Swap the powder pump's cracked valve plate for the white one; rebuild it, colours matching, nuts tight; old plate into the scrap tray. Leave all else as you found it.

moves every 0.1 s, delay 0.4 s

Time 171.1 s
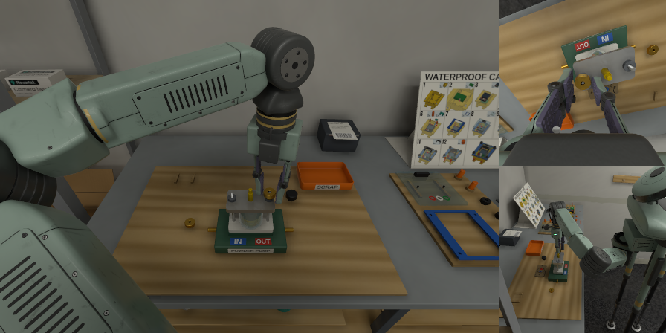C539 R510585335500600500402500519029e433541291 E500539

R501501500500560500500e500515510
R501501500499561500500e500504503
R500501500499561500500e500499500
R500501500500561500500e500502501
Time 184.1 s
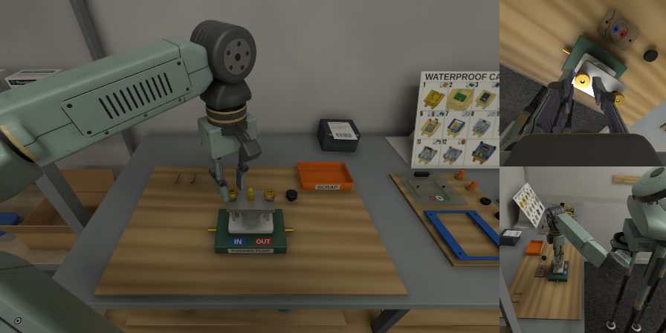C539 R490582335500600500579500561030e425540275 E500539

R500500500500440500500e500498498
R499500500500439500500e500501500
R499500500500440500500e499504502
R500500500500441500500e500501501
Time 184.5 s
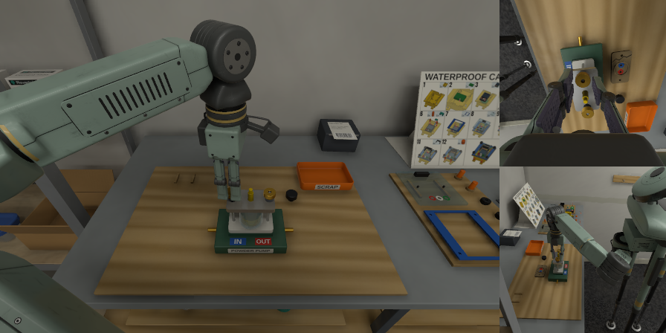C539 R490582335500600500502500600030e425540275 E500539

R500500500500441500500e500499500
R500500500500439500500e501497499
R500501500500440500500e500499499
R500502500500439500500e499503501
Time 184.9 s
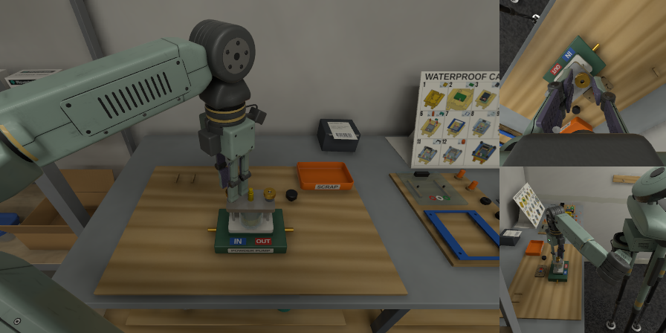C539 R490582335500600500424500565030e425540275 E500539

R500503500500440500500e500501500
R500505500500440500500e500500499
R500506499500443501484e498504501
R500505500500465500500e498505502
